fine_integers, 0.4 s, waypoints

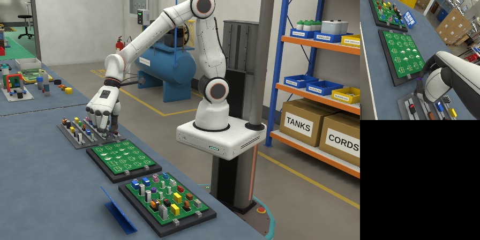R 509 -174 41, 0 1 -100, 92 38 0, 1, tips 24 51 153, 26 82 156, 9 64 89, -14 60 79, -31 59 72. Base. Camera 1355 882 605, -72 -60 -35, -64 76 3
50925,-17415,4088,-17466,-26082,-105,57,2431,5082,15345,2631,8150,15613,895,6388,8908,-1445,6002,7944,-3129,5950,7194,0,0,0

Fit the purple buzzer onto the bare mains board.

56203,-9608,4122,-17492,-26127,-397,0,2641,6247,14814,2820,6981,15031,898,6391,8899,-1478,6038,7925,-3048,5901,7253,-5,-19,1
